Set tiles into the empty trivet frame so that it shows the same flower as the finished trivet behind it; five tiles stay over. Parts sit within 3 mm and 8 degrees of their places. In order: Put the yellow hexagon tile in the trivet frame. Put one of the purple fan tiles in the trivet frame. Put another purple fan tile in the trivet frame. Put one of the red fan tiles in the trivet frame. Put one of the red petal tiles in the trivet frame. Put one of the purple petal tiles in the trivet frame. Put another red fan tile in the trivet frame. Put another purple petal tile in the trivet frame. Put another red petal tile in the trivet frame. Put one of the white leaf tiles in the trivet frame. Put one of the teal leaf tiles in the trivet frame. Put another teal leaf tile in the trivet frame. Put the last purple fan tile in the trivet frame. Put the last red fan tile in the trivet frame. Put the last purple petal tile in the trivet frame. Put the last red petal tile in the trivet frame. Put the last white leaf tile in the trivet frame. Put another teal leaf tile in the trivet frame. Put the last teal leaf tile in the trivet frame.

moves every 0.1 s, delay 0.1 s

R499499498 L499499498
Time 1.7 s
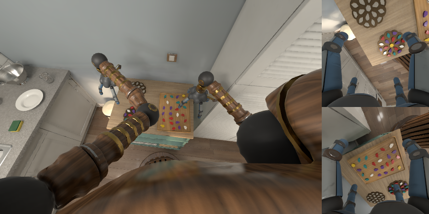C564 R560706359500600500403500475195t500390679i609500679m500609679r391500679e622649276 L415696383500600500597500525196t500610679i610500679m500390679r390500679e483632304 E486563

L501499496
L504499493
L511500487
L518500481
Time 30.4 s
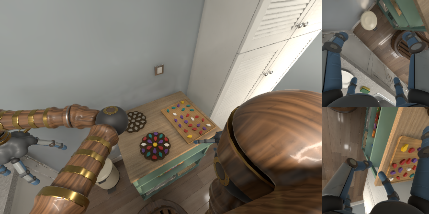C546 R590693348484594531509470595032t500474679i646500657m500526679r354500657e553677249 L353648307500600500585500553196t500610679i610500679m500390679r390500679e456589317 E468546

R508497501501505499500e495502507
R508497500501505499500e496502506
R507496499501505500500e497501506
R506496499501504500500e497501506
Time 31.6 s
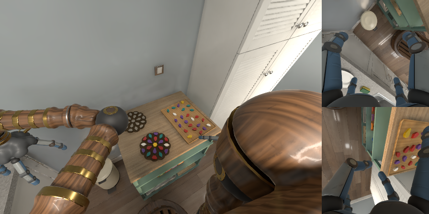C546 R598691349490593536523467592032t500474679i646500657m500526679r354500657e550679254 L353648307500600500585500553196t500610679i610500679m500390679r390500679e456589317 E468546

hold
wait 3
R498498501
R496497504501499500500
R494496507502498501500
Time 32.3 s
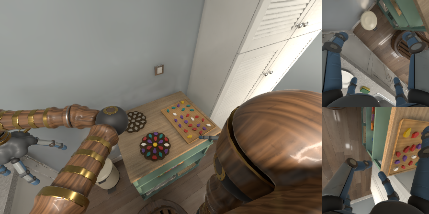C546 R597690350490593536522467592032t500474679i646500657m500526679r354500657e550679255 L353648307500600500585500553196t500610679i610500679m500390679r390500679e456589317 E468546

R492496510503497501500
R490495514503496501500e497502511
R488493517504495501500e496502515
R487491519505495502500e498502516
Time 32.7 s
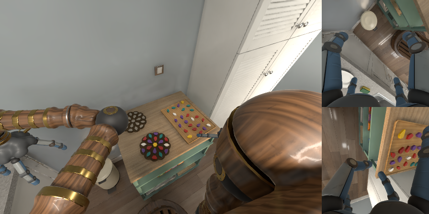C546 R594689356486591539518464591032t500474679i646500657m500526679r354500657e549679259 L353648307500600500585500553196t500610679i610500679m500390679r390500679e456589317 E468546

R484490522505494502500e499502517
R483488525506493502500e499501519
R481486527507492502500e499501520
R479483529507492502500e500501522
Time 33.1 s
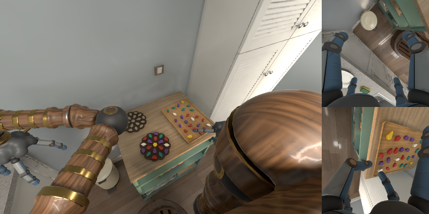C546 R587684366480587544510457590032t500474679i646500657m500526679r354500657e549680267 L353648307500600500585500553196t500610679i610500679m500390679r390500679e456589316 E468546

R478481531508491502500e500500524
R476479532509490501500e500499526
R475476533509490501500
R474472533509489501500
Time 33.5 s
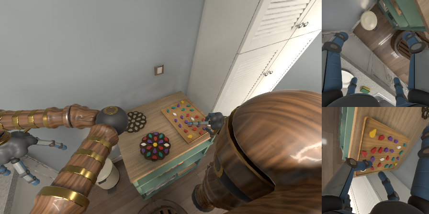C546 R576676381471581551499447585032t500474679i646500657m500526679r354500657e549680278 L353648307500600500585500553196t500610679i610500679m500390679r390500679e456589316 E468546

R472470533510488501500
R471468533511488500500
R471465532511487500500e505494531
R470463531511486499500e508493532
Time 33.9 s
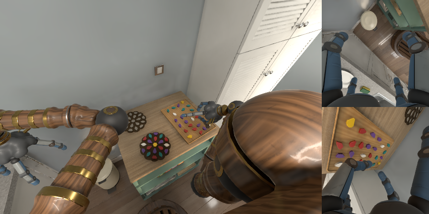C546 R564662397461573556484435575032t500474679i646500657m500526679r354500657e550678291 L353648307500600500585500553196t500610679i610500679m500390679r390500679e456589316 E468546

R470462529511486498500e509492533
R469460528511486498500e509491533
R469459526512486497500e510489533
R469458523512485496500e511488533
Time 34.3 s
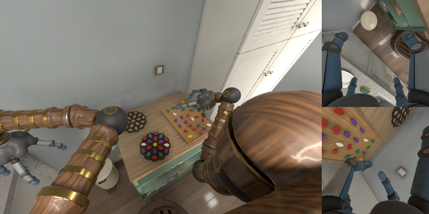C546 R550645410451566557467426558032t500474679i646500657m500526679r354500657e555673306 L353648307500600500585500553196t500610679i610500679m500390679r390500679e456589316 E468546

R469459519511485496500e513486533
R469460516511485495500e514484532
R470461514511485494500e515483531
R470463512510485494500e517481530
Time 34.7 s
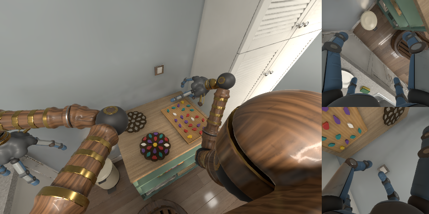C546 R536628419444561555450421536032t500474679i646500657m500526679r354500657e561666320 L353648307500600500585500553196t500610679i610500679m500390679r390500679e456589316 E468546

R470466509510485493500e518480529
R471469506509485492500e519479528
R473472503508485491500e520477527
R475476501508485491500e521476525
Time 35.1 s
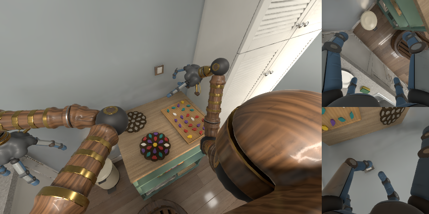C546 R523614423439562550435425512032t500474679i646500657m500526679r354500657e570657333 L353648307500600500585500553196t500610679i610500679m500390679r390500679e456589316 E468546

R477480500507486490500e521476523
R478484498506486490500e522474521
R480488497505486489500e522473519
R484493496504487489500e523473517
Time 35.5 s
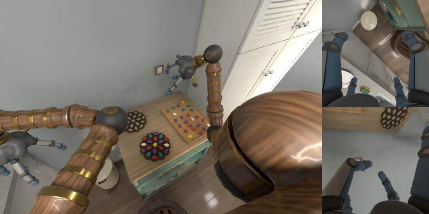C546 R513607423439567543423437490032t500474679i646500657m500526679r354500657e580645342 L353648307500600500585500553196t500610679i610500679m500390679r390500679e456589316 E468546

R487496495503488489500e523472516
R490500495502488488500e523472514
R492504495502489488500e522471512
R495507494501490488500e522472510
